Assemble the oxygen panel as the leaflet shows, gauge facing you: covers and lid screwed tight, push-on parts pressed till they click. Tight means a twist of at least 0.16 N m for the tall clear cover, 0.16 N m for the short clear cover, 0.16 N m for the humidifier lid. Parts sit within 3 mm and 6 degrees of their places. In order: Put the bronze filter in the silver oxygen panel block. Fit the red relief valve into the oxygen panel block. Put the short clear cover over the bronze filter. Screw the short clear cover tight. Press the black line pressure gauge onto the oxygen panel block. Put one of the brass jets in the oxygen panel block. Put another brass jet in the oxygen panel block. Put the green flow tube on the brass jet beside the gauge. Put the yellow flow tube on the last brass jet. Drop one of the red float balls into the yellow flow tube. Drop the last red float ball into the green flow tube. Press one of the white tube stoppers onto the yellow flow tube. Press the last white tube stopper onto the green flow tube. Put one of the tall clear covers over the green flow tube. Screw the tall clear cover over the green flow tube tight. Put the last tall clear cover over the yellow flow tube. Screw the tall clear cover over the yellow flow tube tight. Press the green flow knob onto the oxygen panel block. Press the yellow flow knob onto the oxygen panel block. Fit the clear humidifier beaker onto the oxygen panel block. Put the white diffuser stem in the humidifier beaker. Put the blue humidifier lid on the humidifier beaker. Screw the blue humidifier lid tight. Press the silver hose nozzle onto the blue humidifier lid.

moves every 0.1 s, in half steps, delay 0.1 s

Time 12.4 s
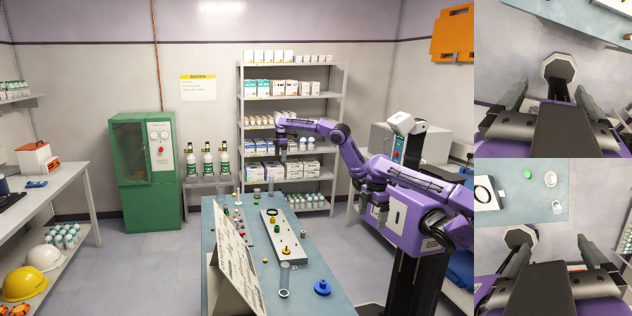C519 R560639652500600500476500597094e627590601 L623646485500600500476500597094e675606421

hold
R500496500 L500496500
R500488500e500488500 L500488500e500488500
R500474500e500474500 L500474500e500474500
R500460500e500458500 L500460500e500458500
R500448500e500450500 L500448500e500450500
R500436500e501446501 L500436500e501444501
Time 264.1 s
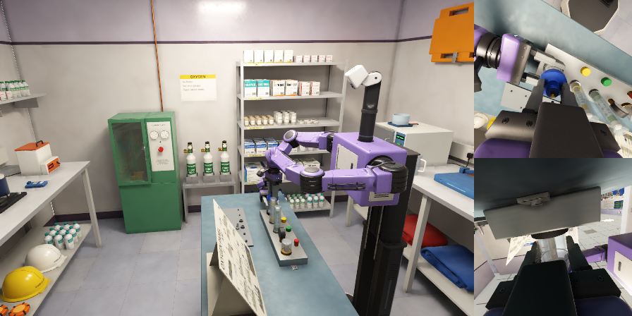C519 R542682580513515402599500513051e580614672 L542667584500600500548500412035e569611505

L499500499500356500500
L500500500501356499500e500458506
L500500500501356499500e501462504
L500500500501356499500
L499500499499356499500e506458509
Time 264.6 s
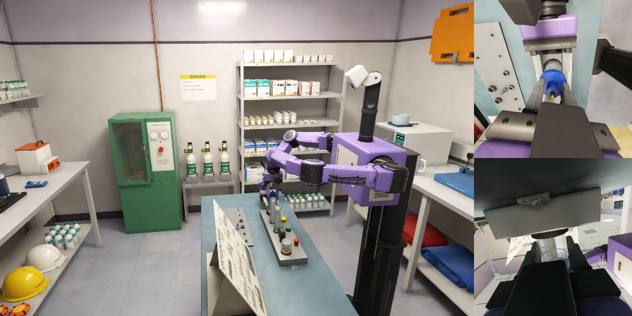C519 R542682580513515402599500513051e580614672 L542667584500600500600500498035e569603505

L499500499499358499500
L497500500500358500500e507460513
L497500500500356500500
L500500500500356500500e510462513
L499500499501364499500
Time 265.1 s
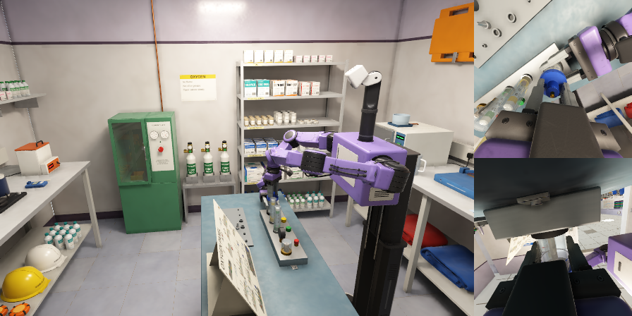C519 R542682580513515402599500513051e580614671 L542667584500600500553500585035e571594508

L499500499501402499500
hold
hold
L500500500500498500465
hold
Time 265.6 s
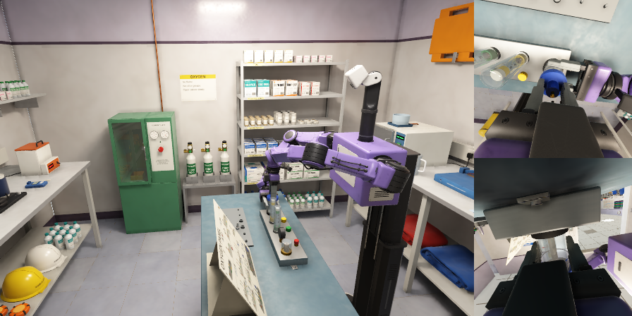C519 R542682580513515402599500513051e580614672 L542667584500600500491500600035e572588510

hold
hold
L500500500500508500500
L500500500500546500500e494518491
L500500500500592500500
L500500500500626500500e487544484
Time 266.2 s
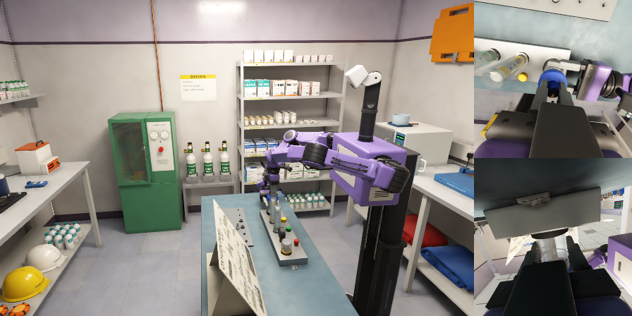C519 R542682580513515402599500513051e580614672 L542667584500600500504500600023e572590509

L500500500500640500500
L500500500500644500500e490548484
L500500500500644500500
L500500500500644500500e494546486
L500500500500644500500
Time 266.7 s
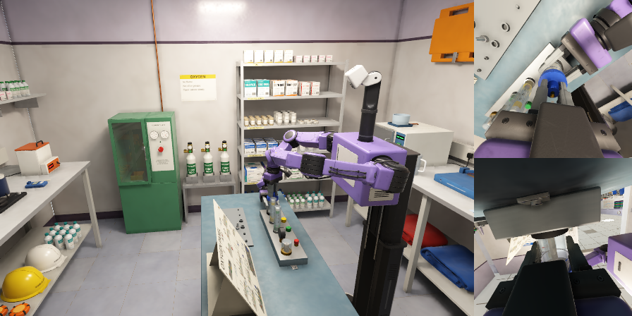C519 R542682580513515402599500513051e580614672 L542667584500600500586500550023e570599506

L499500499500644500500e496548490
L499500499500644500500
L499500499500644500500e499544496
L499500499500644500500
L499500499500644500500e501546499
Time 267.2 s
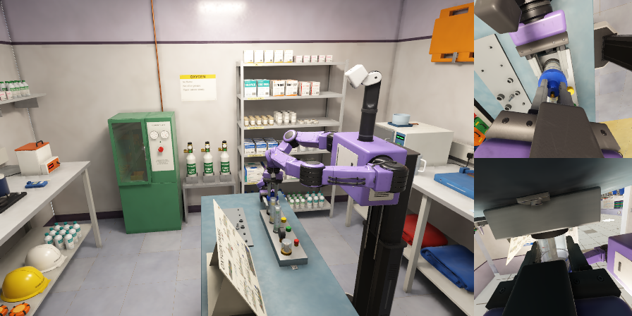C519 R542682580513515402599500513051e580614671 L542667584500600500591500459023e569606505

L497500500501644499500
L497500500500644500500e504544501
L499500501500644500500
L497500500500644500500e506538503
L497500500500644500500
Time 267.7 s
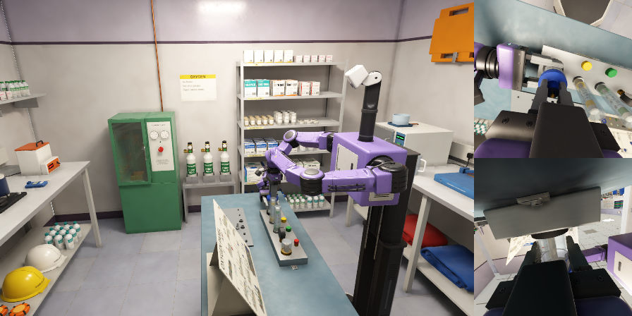C519 R542682580513515402599500513051e580614672 L542668584500600500500500400023e570616505

L497500500500644500500e507538504
L499500501500644500500
L499500501500644500500e510538507
L499500501500636500500
L499500501500596500500
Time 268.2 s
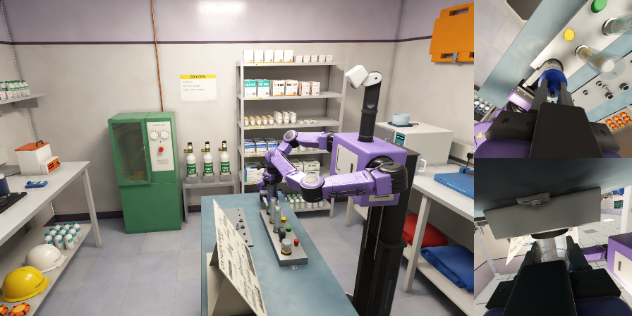C519 R542682580513515402599500513051e580614672 L542668584500600500419500441023e571622506

L499500501500552500500
hold
hold
hold
L499500501500500500512
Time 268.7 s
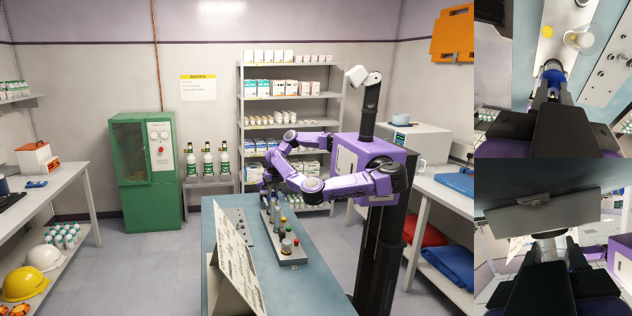C519 R542682580513515402599500513051e580614672 L542668584500600500402500480023e572624507

hold
hold
hold
L499500499500492500500e503508500
L499500499500452500500e499496499
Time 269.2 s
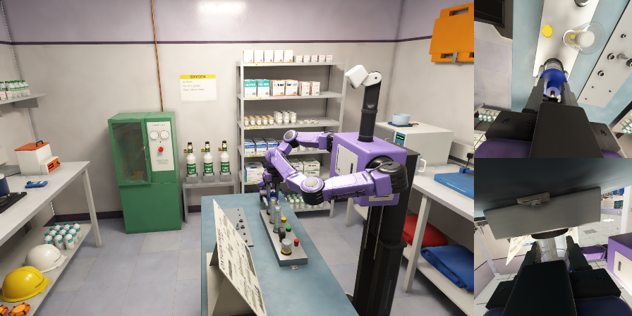C519 R542682580513515402599500513051e580614672 L542668584500600500402500480035e572624507

L500500500500408500500
L499500499500374500500e492470491
L499500499501360499500
L499500499501356499500e493470493
L499500499500356500500
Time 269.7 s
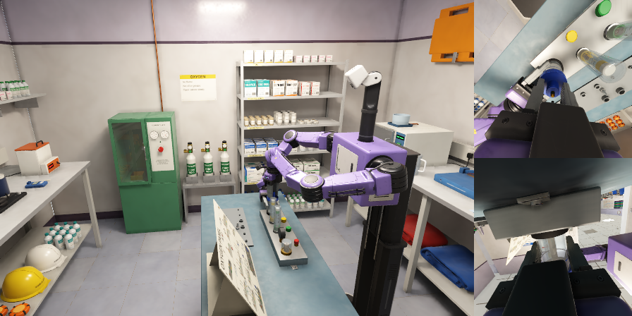C519 R542682580513515402599500513051e580614672 L542667584500600500448500415035e570619505

L500500500500356500500e494468497
L497500500500356500500
L499500501500356500500e497468497
L497500500500356500500
L500500500501356499500e497466500
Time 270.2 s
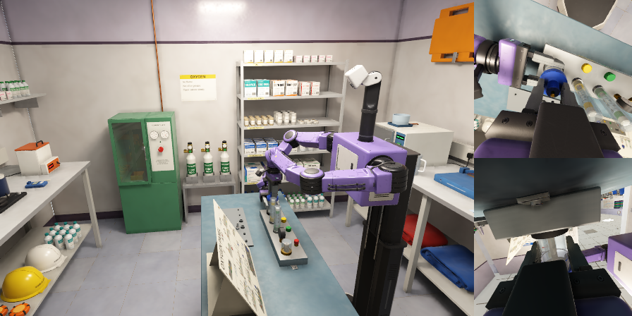C519 R542682580513515402599500513051e580614672 L542667584500600500539500408035e570613505

L499500499501356499500
L500500500501356499500e499464501
L499500499499356499500
L500500500499356499500e503460506
L499500499499356499500
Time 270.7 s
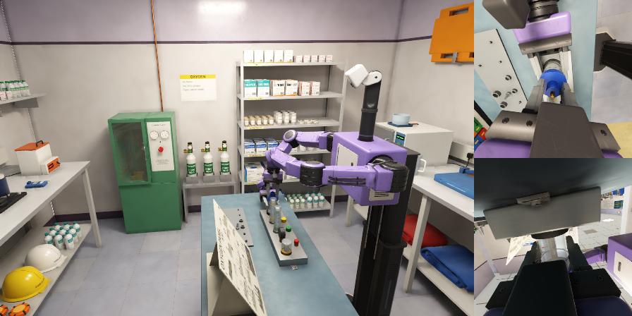C519 R542682580513515402599500513051e580614671 L542668584500600500599500487035e569605505

L499500499500358500500e504460507
L497500500500358500500
L497500500500358500500e507460510
L499500499501356499500
L500500500501356499500e508462511
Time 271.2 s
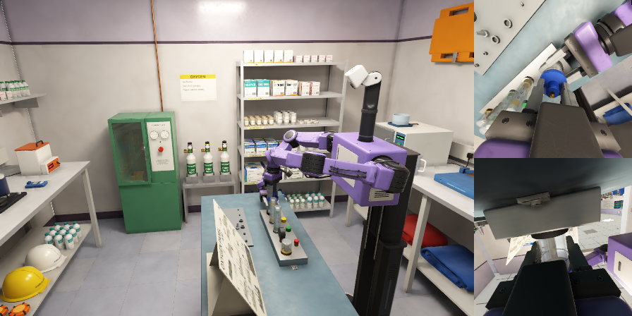C519 R542682580513515402599500513051e580614672 L542668584500600500561500579035e570596507

L500500500500364500500
L500500500500402500500
hold
hold
L499500499500498500465
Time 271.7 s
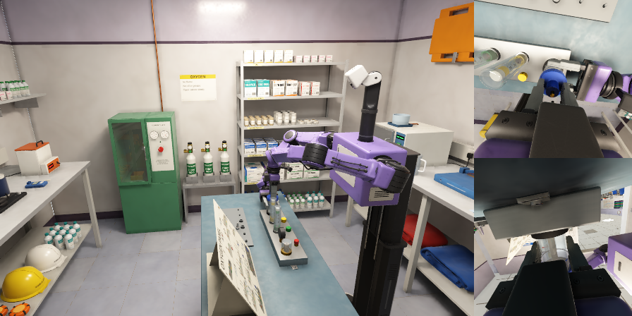C519 R542682580513515402599500513051e580614672 L542667584500600500491500600035e572588510

L497500500500500500500
hold
hold
L497500500500508500500
L497500500500546500500e493520493
L497500500500592500500
